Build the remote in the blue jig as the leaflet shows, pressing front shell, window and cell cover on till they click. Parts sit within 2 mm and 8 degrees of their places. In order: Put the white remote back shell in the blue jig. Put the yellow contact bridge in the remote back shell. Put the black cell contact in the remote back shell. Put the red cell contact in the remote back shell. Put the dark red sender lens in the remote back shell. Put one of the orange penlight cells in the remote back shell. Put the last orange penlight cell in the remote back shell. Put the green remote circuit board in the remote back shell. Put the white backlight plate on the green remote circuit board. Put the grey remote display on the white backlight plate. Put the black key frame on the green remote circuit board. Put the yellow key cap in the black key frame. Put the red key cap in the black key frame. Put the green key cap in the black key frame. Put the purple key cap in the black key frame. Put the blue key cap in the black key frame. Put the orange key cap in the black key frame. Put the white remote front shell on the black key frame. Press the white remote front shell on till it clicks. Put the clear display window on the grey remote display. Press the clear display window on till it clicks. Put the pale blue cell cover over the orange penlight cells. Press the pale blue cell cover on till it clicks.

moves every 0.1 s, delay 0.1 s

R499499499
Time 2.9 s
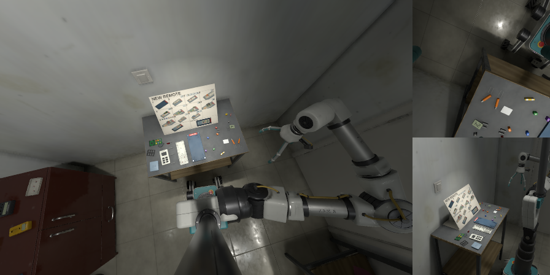C569 R590674308500600500401500487175t500404700i583548700m417548700e639621237

R499496499e499496495
R499490498e497483491
R498481498501500500500e495469488
R498472498e494458487
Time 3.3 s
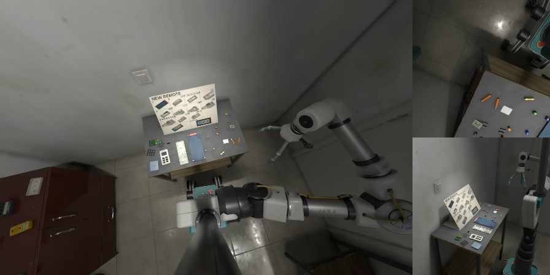C569 R590674309500600500401500486175t500404700i583548700m417548700e639621237

R498465498e493453488
R499463499e493453490
R499465500e494456492
R498467500e495459493
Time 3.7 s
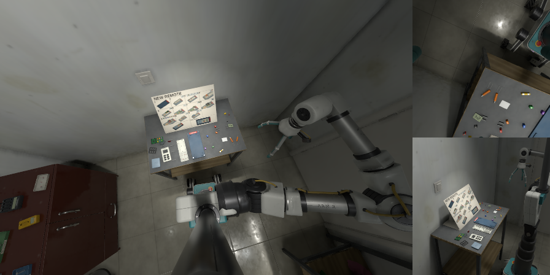C569 R589673315500600500401500486175t500404700i583548700m417548700e635615241

R498471500e496463495
R499472500e497464495
R499472500500500500500e496463495
R499473499e496462495
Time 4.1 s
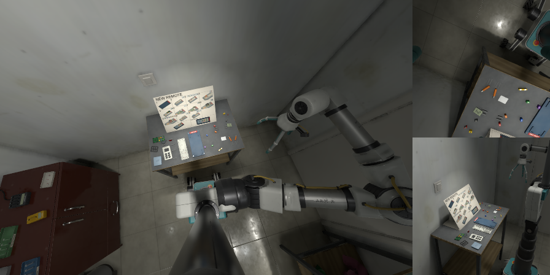C569 R588673321500600500401500486175t500404700i583548700m417548700e633610244

R498478499e496464495
R498486499e496473495
hold
hold
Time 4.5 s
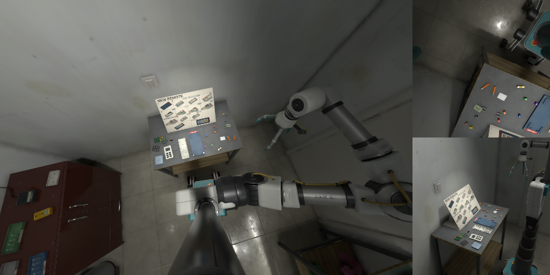C569 R588675324500600500401500486175t500404700i583548700m417548700e631606247

hold
hold
B500503500
B499514500
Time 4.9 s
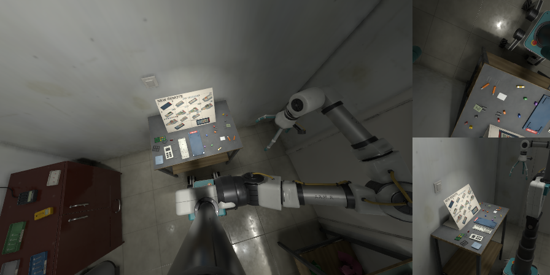C569 R587675324500600500401500486175t500404700i583548700m417548700e630605246

B497530500
R493496498500500499500 B496545500
B495553501
R489495498 B495553501
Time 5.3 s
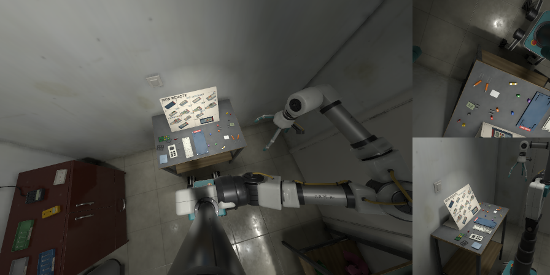C569 R583675324499600500401499486175t500404700i583548700m417548700e626603247

B496545500
B497532500
B499514500
hold
